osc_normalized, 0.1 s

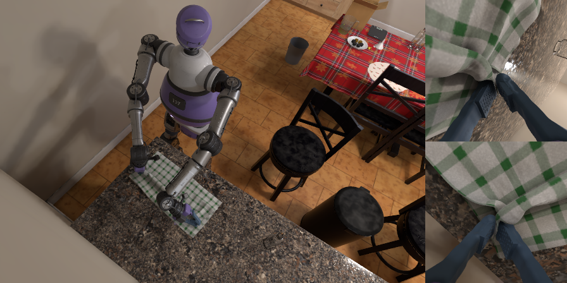R 576 75 29, -1 -13 -99, 78 62 -9, 3. L 631 468 23, -16 74 -65, -56 47 68, 3. Camera 927 593 1249, -50 -21 -84, -54 84 11

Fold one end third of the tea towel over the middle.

[-0.029, 0.013, 0.039, 0.001, 0.000, -0.084, 0.89, -0.048, 0.008, 0.039, -0.030, -0.047, 0.084, 0.90]
